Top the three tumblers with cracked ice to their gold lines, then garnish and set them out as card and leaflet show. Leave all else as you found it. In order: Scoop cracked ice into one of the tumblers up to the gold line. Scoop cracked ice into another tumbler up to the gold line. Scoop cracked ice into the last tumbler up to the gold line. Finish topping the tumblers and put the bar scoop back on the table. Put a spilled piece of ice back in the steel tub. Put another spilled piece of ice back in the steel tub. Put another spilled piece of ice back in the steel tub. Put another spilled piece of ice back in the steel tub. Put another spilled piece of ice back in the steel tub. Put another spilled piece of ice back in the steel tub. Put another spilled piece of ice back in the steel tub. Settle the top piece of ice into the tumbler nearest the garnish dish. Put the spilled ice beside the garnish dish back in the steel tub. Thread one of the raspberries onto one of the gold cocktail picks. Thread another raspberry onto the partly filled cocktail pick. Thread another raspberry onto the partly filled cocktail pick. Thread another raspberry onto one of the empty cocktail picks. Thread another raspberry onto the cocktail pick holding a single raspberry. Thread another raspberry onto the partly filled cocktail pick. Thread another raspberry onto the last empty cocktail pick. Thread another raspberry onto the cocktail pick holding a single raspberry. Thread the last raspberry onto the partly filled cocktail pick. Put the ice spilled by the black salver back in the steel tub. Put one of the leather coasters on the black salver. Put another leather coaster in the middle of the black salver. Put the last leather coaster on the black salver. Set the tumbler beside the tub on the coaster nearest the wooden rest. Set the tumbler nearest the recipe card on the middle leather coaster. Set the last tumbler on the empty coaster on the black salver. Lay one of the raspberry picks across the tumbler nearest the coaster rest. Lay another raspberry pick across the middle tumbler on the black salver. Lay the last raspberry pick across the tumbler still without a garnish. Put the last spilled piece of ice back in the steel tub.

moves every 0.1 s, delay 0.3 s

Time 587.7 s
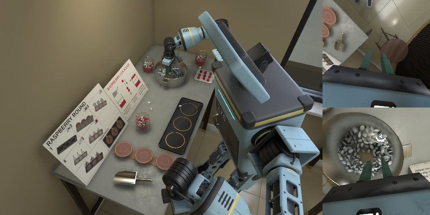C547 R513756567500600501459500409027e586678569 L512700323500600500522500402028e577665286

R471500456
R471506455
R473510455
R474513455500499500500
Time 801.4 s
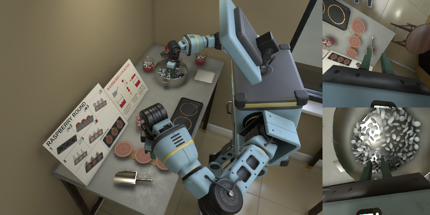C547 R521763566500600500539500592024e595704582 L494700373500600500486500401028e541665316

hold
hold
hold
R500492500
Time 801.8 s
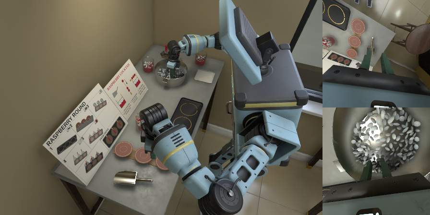C547 R521763566500600500539500592024e595704582 L494700373500600500486500401028e541665316

R501482501
R505470503500502500500
R511462506500503500500
R521461511500506500500
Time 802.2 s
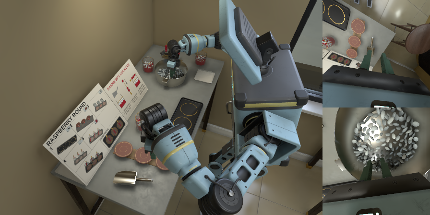C547 R521762566500600500539500592024e595704582 L494700373500600500486500401028e541665316

R532465515500509500500
R538467515500511500500
R541467513499512499500
R541466509499514499500
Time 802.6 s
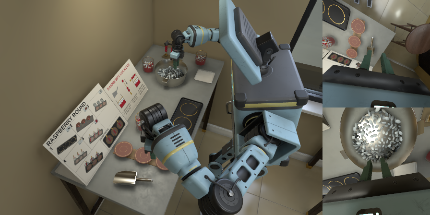C547 R526747569500600500544500590024e601696585 L494700373500600500486500401028e542665316

R541466504500515500500
R539465497500517500500e541467492
R536465491499518499500e535474490
R531468487499518499500
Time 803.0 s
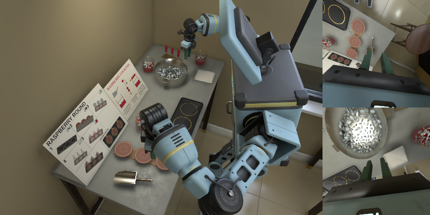C547 R545730575500600500562500578024e619680587 L494700373500600500486500401028e542665316

R525471484499519499500
R518473481500519499500
R513477479500519499500
R508480479500519500500
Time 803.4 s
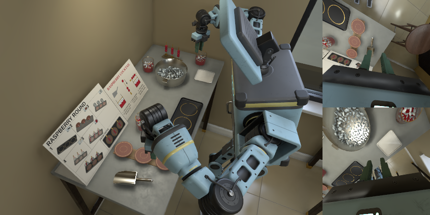C547 R560715570500600500581500559024e635666582 L494700373500600500486500401028e542665316

R503482480499519500500
R498485480499518499500
R494487481500518499500e481504507
R490489483500519499500e480497505
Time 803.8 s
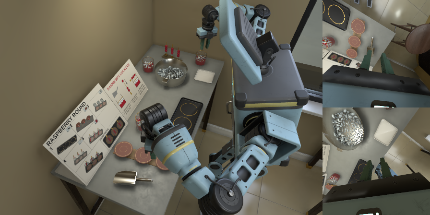C547 R565705561499600500595501532024e640662580 L494700373500600500486500401028e542665316

R488491484499519499500e481489502
R486492485499519500500e483484500
R484492487500518500500e488470494
R481493489500518500500e488460488
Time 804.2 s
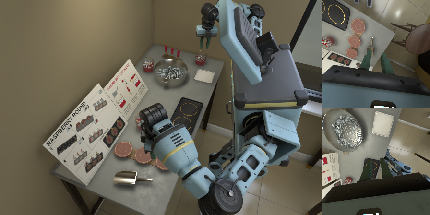C547 R562699553500600500600500504024e633662582 L494700373500600500486500401028e541665316

R478494490500519500500
R474494491500519501500
R472496492500519501500
R470497494500519501500
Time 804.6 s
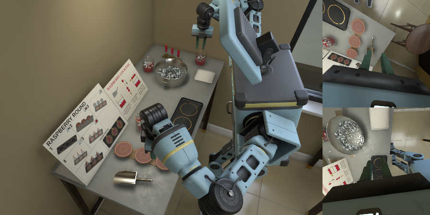C547 R555696547501600500597499476024e626650579 L494700373500600500486500401028e541665316

R468498495499519500500
R465500494499519500500
R462502494500519501500
R460505492501518501500e462488485
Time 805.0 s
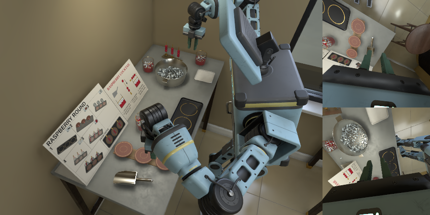C547 R542694543500600500586500449024e616635572 L494700373500600500486500401028e541665316

R460507490500517501500e460494486
R467507492500514501500
R477506494500509500500
R489503497500504501500
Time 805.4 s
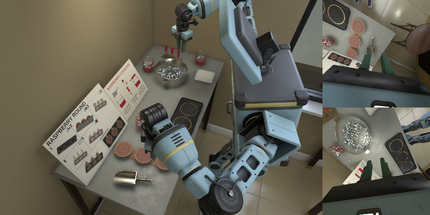C547 R525696539500600500569500427024e600626564 L494700373500600500486500401028e541665316

R497501499
hold
R500500501500500500500
hold
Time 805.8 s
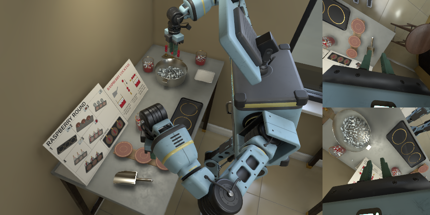C547 R517699537500600500560500420024e589624559 L494700373500600500486500401028e541665316

B501497501
B502491504
B504483508
B506477511
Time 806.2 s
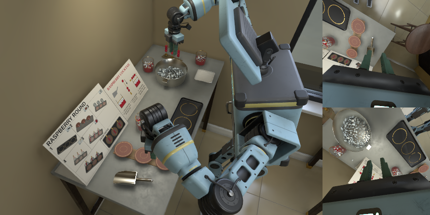C547 R517699537500600500560500420024e589624559 L494700373500600500486500401028e541665316

B507472513
B507469514
B508468515
B508470514
